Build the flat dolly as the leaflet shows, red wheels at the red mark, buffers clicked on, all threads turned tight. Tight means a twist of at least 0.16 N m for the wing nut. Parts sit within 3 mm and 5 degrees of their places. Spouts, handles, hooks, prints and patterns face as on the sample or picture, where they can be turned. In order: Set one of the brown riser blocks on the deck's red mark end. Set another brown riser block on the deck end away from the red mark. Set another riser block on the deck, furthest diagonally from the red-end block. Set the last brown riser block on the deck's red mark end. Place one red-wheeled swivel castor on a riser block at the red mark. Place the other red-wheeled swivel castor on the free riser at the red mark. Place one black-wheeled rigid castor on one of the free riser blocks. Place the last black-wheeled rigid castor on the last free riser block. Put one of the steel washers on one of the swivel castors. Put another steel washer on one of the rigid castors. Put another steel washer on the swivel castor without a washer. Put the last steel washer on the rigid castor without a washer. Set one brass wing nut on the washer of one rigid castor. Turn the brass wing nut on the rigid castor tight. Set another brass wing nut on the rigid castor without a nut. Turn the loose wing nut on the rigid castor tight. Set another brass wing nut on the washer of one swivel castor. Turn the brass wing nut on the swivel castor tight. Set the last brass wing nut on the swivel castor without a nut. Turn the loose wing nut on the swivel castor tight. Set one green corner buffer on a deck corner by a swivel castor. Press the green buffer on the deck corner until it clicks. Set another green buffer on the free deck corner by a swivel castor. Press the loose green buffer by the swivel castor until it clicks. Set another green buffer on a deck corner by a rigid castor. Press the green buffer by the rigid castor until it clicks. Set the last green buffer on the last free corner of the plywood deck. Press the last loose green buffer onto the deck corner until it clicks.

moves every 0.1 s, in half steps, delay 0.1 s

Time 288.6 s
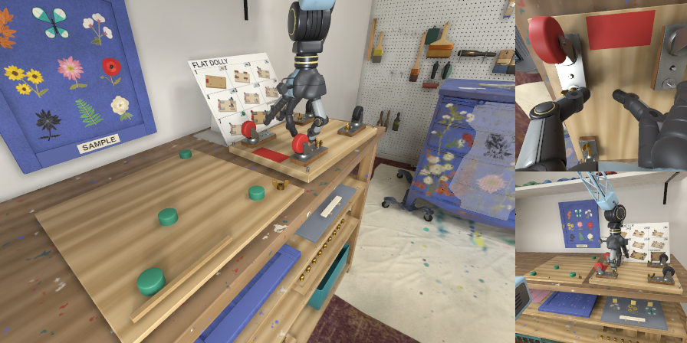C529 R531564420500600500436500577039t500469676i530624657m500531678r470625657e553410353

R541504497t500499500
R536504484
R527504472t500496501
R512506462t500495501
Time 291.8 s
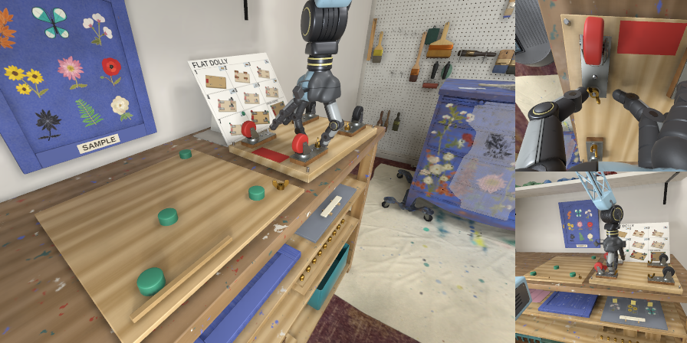C529 R537565411500600500428500569041t500466676i530624657m500531678r470625657e558406351

R504504501500502500500m500492500
R507504500500504500500m500489500
R508504499500506500500t500505499m500495498
R508504499500506500500t500514497i500495504m500485494r500497503
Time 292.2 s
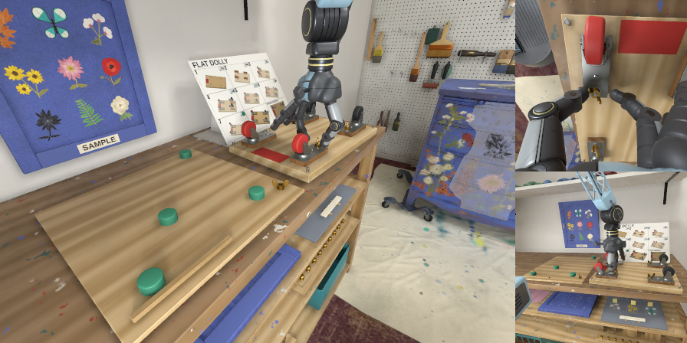C529 R537565411500600500429500570034t500467676i530624657m500524678r470625657e558405351

R507506500500506500500t500501500i500501500m500498500r500500499
R507506500t500502501m500499502r500501499
R507506500500504500500t500501501r500502498
R507504500500516500500m500501501
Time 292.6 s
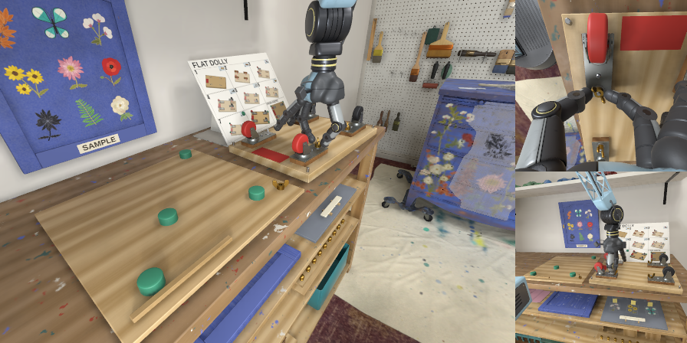C529 R539565410500600500432499573022t500472675i530623658m500517677r470623658e559405350

R503502502500536500500t500505500
R500504503498548499500t500504500
R500504503498550499500t500504500
R500504503500546500500t500505499i500499501m500490497r500499501e459482440
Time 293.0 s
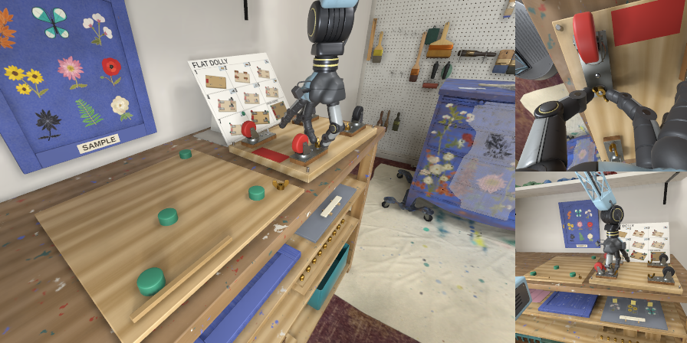C529 R540565410500600500449500586019t500476676i530624657m500518678r470625657e557405349

R500504503500542500500t500510497i500493506m500482493r500493506
R499504502500536500500t500512496m500478491
R500504503500532500500t500508497i500492506m500486494r500492506
R502504501500528500500t500505498i500492506m500490497r500492506
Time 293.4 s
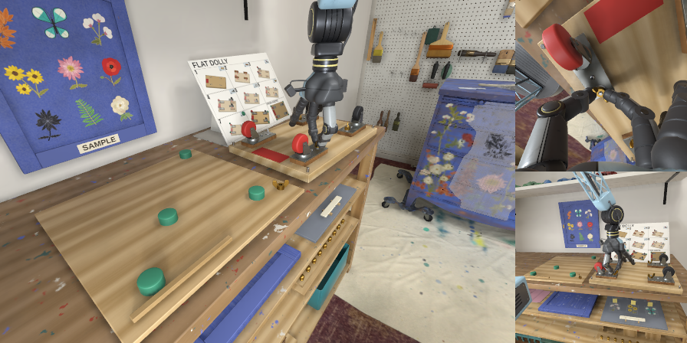C529 R540565410500600500478500597010t500480675i530620661m500513677r470620661e552406347

R500504500498526499500t500503499i500492506m500494498r500492506
R502504501498524499500t500502499i500492505m500496499r500492505
R502504501498524499500t500501500i500492505m500497499r500492505
R500504500500520500500t500500499m500497500r500495503
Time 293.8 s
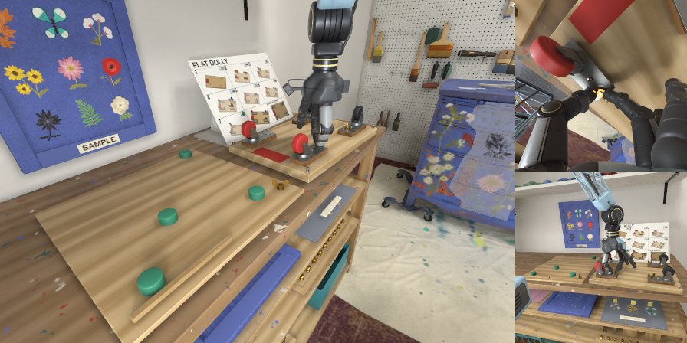C529 R540565410500600500497500600011t500480675i530611668m500514677r470611668e549407346

R500504503500514500500t500499500i500500501m500498500r500499500
R500504503500510500500i500504497r500504497
R500504503498510499500i500507496m500499499r500507496
R502504501498510499500i500507495m500499500r500508495
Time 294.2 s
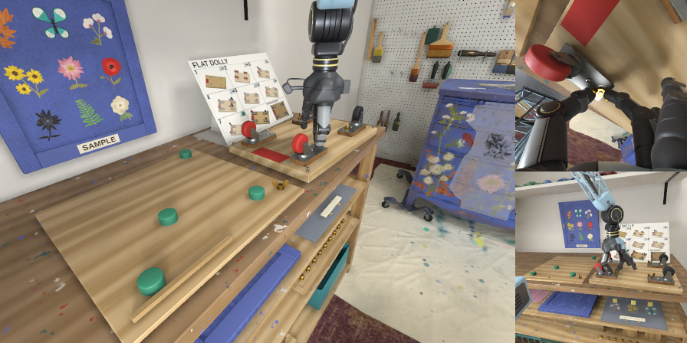C529 R540565410500600501508499600014t500478675i530608670m500515678r470607670e548407345

R502506501500508500500i500507495r500507496
R500504503500508500500r500505497
R500504503500510500500m500497499r500502498
R500506503500510500500r500503497
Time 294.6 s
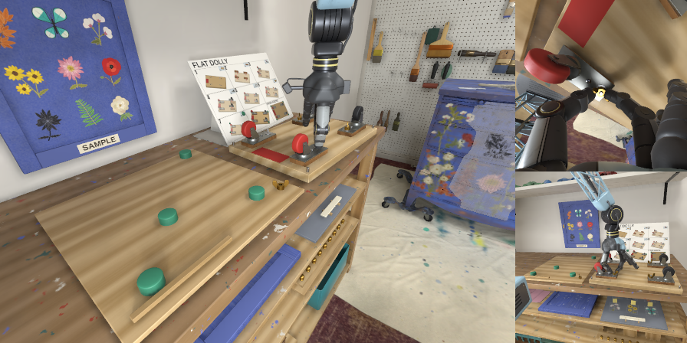C529 R540565410500600500513500599015t500478675i530616664m500516678r470617664e547408345

R500506503500510500500i500501499m500498500
R503504502500500500500i500501499r500506495
Ri500502499r500507494
hold
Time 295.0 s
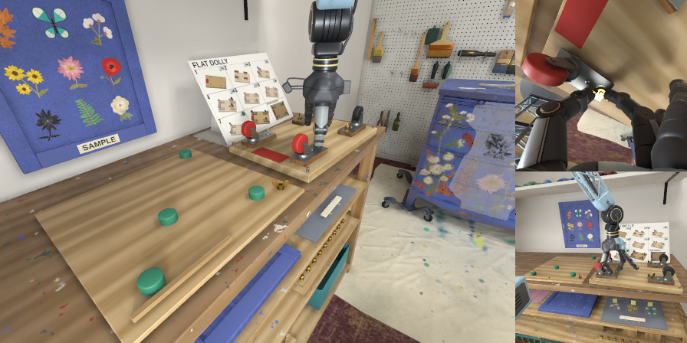C529 R540565410500600501517499599015t500478675i530617663m500516678r470615665e547408345

hold
Ri500502498
R502504501500498500500r500505496
R502504501500486500500t500501500i500501499m500499500r500502499
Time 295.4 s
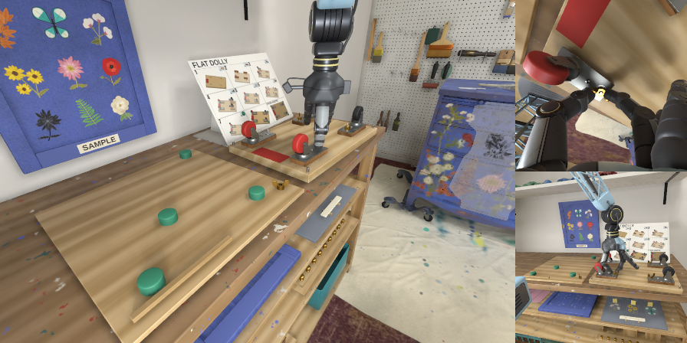C529 R540565410500600501516499599015t500478675i530619662m500516678r470616664e547407345

R503502502498474499500t500499500i500501499m500501500r500499500
R503496502498478499500r500498502
R500490503t500498500m500501500r500498502
R499482502t500498500m500501500r500501500
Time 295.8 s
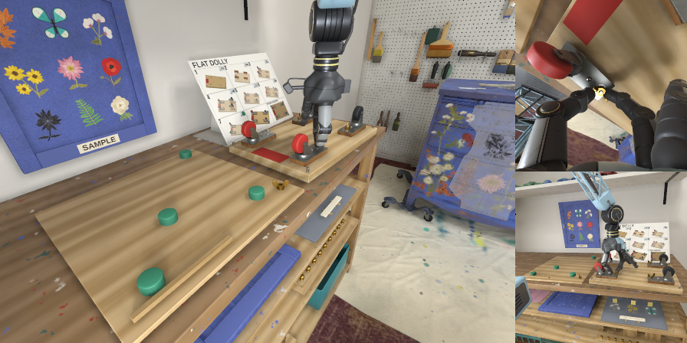C529 R540564410500600500503500600017t500477675i530617664m500517679r470616664e549407345

R500478503t500497500m500503500r500499501
R499482502500496500500t500497500m500504499r500501500
R497488500500492500500i500506495m500506499r500504496
R493482495500480500500t500499500i500505496r500506495
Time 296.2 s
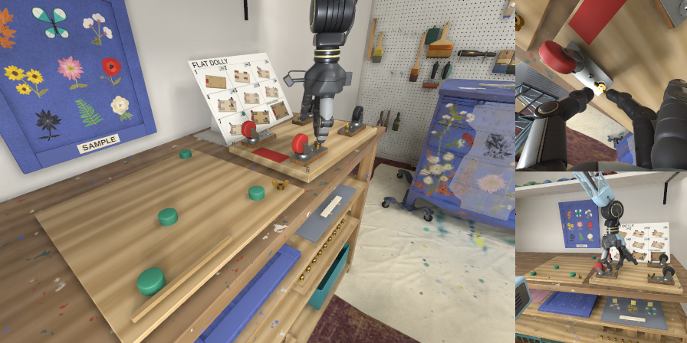C529 R540560410500600501501499600022t500475675i530616664m500519679r470617664e550404343

R489468488498466499500t500501500i500508493m500503500
R482454477498448499500t500501500i500505496r500505496
R475450473500434500500i500504496r500505495
R472456471500424500500i500503497
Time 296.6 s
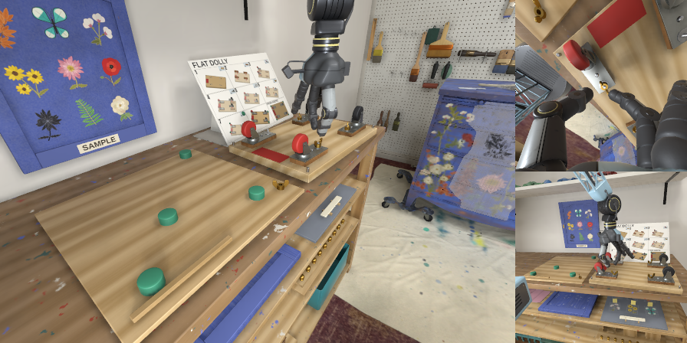C529 R537553407500600500478500598026t500474675i530621660m500524678r470621660e554400338

R471468468498418499500r500503497
R470482467500414497500r500503497
R468494465500414497500r500503497
R468500465498416499500
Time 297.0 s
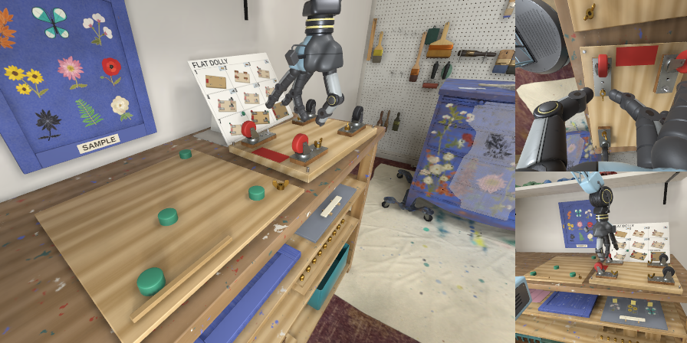C529 R532545400500600500428500569026t500474675i530624657m500524678r470620661e561394332

R470504467498416499500r500503497
R470504467498416499500r500503497
R471502465500414500500r500503497
R469502464500414500500r500506494
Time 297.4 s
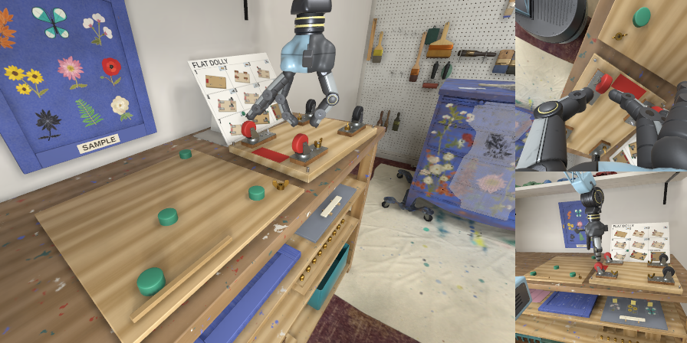C529 R525545392500600500401500515026t500474675i530624657m500524678r470618663e565392330

R470504467498416499500
R467506467498416499500
R468508465500416500500
R471518465500416500500
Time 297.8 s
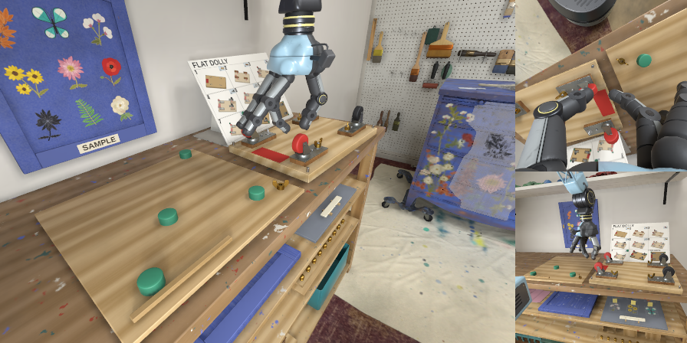C529 R519545384501600500411501454026t500474675i530624657m500524678r470618662e568391330

R471530465498416499500
R470548467498416499500e475504487
R470560467500418500500e465510495
R473566469500426500500e460514501
